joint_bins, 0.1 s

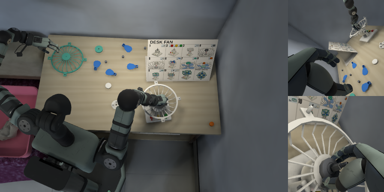R joints 142 -3 -1 122 25 7 45, 483 -300 135, 1 -2 -100, 69 -72 2, 38, tips 11 14 104, 21 64 105, 6 65 105, -9 37 47. L joints 134 76 65 87 61 -56 -123, 462 333 313, 14 -37 -92, -33 86 -39, 52, tips 12 -7 104, 20 -72 105, 5 -72 105, -8 -34 55. Torso joints 701. Base. Camera -70 -347 1580, 36 9 -93, 37 -93 5

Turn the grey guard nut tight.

127 127 129 126 130 125 133 72 128 128 128 128 128 128 128 128 128 128 128 128 128 128 128 128 128 128 128 165 128 128 128 128 128 128 128 128 128 128 128 128 128 128 128 128
